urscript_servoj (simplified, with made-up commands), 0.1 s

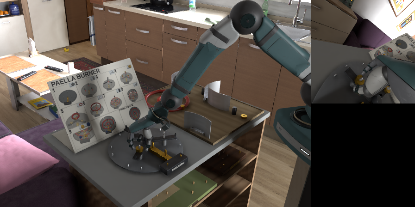R joints 22 43 106 -7 0, 609 -205 62, 0 0 -100, 93 -37 0, 20, tips 16 22 125, 15 71 126, 6 44 73. Torso joints 653. Base. Camera 778 742 751, -21 -86 -46, -97 23 1
servoj([0.3830, 0.7586, 1.8528, -0.1177, -0.0013])
rq_move(201)
set_thumb([0.016, 0.022, 0.125])
set_index([0.015, 0.071, 0.126])
set_middle([0.006, 0.044, 0.073])
set_torso([0.653])
set_base([0.000, 0.000, 0.0000])

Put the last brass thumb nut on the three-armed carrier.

rq_move(183)
set_thumb([0.015, 0.017, 0.124])
set_index([0.015, 0.076, 0.126])
set_middle([0.006, 0.043, 0.074])
set_base([0.000, 0.000, -0.0004])
